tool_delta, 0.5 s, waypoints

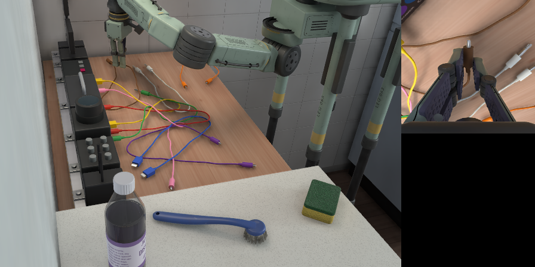R -227 636 1351, 0 100 1, 31 -1 95, 12. Base. Camera 714, 4 56 83, 100 -7 0

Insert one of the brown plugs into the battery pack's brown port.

R454367503501499429488 B500500500
